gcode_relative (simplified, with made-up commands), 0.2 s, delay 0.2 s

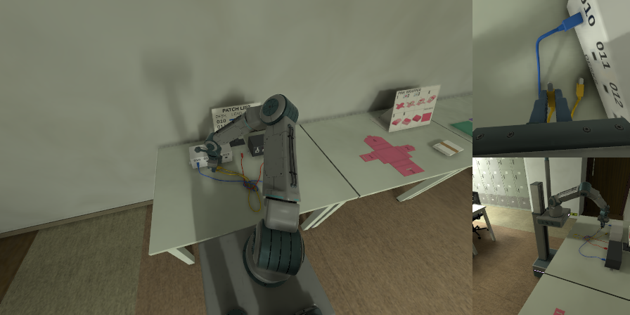R 564 93 72, 4 9 -100, 93 -37 0, 11. Base. Camera -2 128 813, 63 -19 -76, -29 -96 0

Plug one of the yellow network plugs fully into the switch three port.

G91 G1 X-11.4 Y-32.3 Z-2.4 A-0.1 B-0.2 C-17.1 S0.4
